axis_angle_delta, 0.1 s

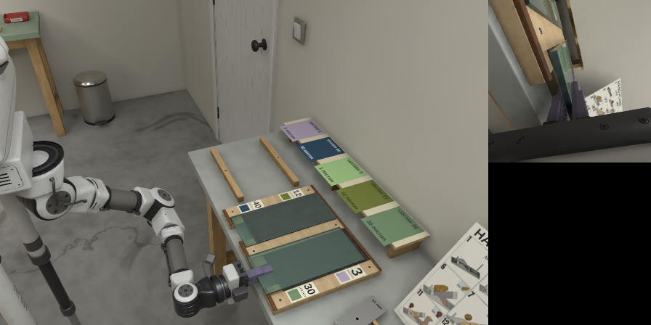R 721 -248 854, 100 3 -2, 2 -3 100, 8. Base. Camera 415 -829 1732, 30 73 -62, 93 -37 1

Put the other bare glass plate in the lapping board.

position: 0.0 -0.1 0.1; rotation: -0.05 -0.96 -0.27 1.9; gripper: 0.0
base: 0.0 0.0 0.0
